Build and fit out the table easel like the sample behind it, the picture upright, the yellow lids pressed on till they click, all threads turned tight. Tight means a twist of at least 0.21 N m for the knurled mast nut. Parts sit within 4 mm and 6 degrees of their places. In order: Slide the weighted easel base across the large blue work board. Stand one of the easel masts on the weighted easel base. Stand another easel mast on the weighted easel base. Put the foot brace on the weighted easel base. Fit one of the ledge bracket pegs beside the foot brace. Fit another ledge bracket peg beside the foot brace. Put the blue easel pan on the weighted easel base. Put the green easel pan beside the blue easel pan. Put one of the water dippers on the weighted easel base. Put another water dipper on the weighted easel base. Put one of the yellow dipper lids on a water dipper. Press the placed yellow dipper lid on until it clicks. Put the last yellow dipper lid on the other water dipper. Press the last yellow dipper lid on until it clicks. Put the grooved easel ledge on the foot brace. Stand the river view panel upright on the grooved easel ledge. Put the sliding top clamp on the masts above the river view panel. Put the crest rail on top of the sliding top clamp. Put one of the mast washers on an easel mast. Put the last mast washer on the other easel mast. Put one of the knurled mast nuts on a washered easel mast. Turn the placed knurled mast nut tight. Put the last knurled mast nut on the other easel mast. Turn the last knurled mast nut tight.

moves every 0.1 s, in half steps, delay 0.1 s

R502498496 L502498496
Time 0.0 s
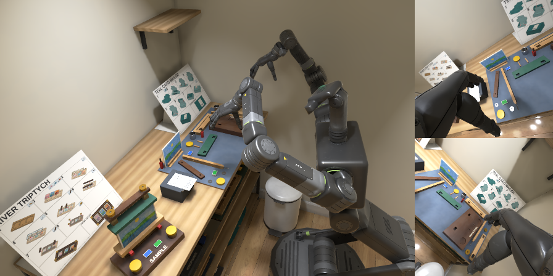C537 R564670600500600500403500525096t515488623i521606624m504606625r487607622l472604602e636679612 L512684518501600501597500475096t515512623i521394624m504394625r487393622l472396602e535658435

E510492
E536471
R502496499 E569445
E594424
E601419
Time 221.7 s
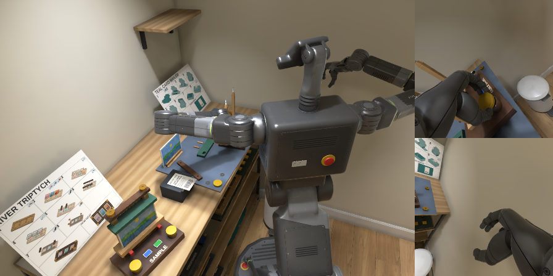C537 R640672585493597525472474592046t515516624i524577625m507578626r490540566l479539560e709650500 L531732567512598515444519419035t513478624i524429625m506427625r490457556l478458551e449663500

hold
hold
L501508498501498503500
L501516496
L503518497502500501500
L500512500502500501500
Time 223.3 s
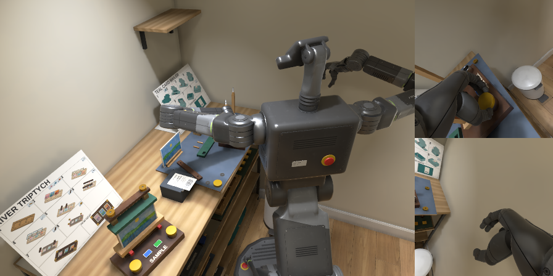C537 R640672585493597525472474592046t515516624i524577625m507578626r490540566l479539560e709650500 L532737569501600503443503418035t514478624i524429625m506427625r490457556l478458551e455662509

hold
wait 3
Lt501492498i500503499m500504499
L498498499t500499500i500500501m500501500
Lt500501500i500499500m500499500
L498494499t500501500i500499500m500498500
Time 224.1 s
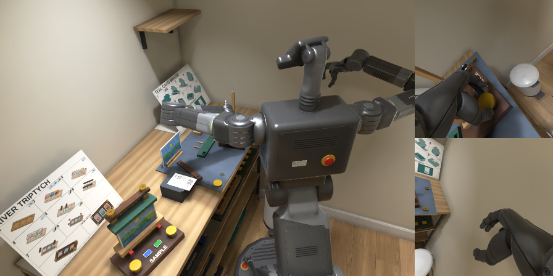C537 R640672585492597525472474592046t515516624i524577625m507578626r490540566l479539560e709650500 L532737569500600500443500418036t515478624i524429625m506426625r490457556l478458551e456660510

L496484499t500502500i500498500m500498500
L496476501t500502500i500497500m500497500
L496480501t500506500i500494500m500495500r500501502l501502502
L498490499m500497500r500502506l500501503
Lr500500505l501502506
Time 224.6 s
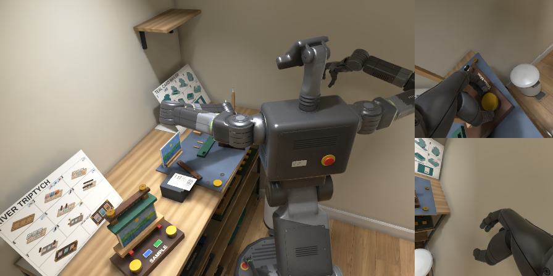C537 R640672585493597525472474592046t515516624i524577625m507578626r490540566l479539560e709650500 L532734569500600500443501418044t514482624i524424625m506422625r490458557l478458551e455658509

Li499499500m501500500r500501503l500501504
Lr500500502
Lt501493500i500506500m500505500r500501504l500501503
Lt501487500i500512500m500511500r500501504
Li500512500m500512500
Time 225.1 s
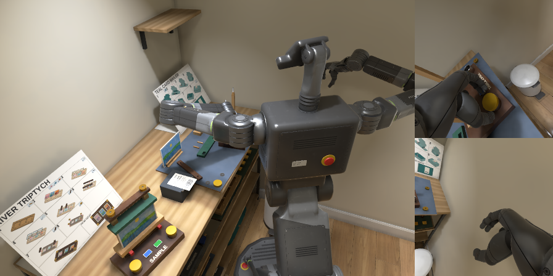C537 R640672585493597525472474592046t515516624i524577625m507578626r490540566l479539560e709650500 L532734569500600500443500418047t515485624i524423625m506422625r490459563l478461557e455658509

Lt500489500i500512500m500512500
Lt500491500i500505500m500505500
Lt500497500i500505500m500505500
Lt500497500m500504500
Lt500495498i499505499m500504499r500500499
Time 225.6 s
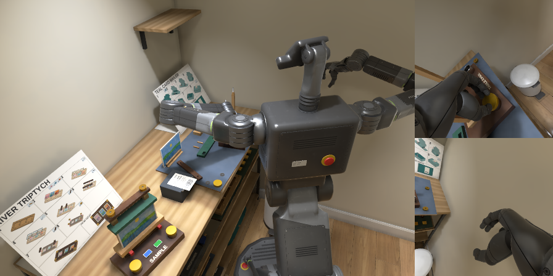C537 R640672585493597525472474592046t515516624i524577625m507578626r490540566l479539560e709650500 L532734569500600500443500418017t515468624i524437626m506436625r490460566l478461559e455658509

Lt500499500i500501500m500502500r500499500
Lt500495499i500503499m500503499
L498502499499500502500t501490497i499505498m500505498r500500497l501499498
L498508499t500501500i500499500m500499500r500501500l501500500
L500514500r500500501l500500501
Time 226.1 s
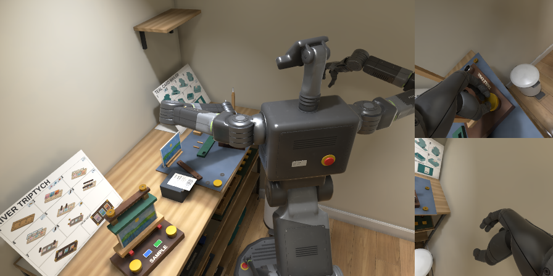C537 R640672585493597525472474592046t515516624i524577625m507578626r490540566l479539560e709650500 L531734569500600500443500418004t516462623i523443624m506442624r490459565l479461559e455658510

L501516498t499507502r500500502
L499518497i501497501
L497524497t499504501i501496501m500498501
L497526497t499505502i501495502
L497530497i501495502m500498501
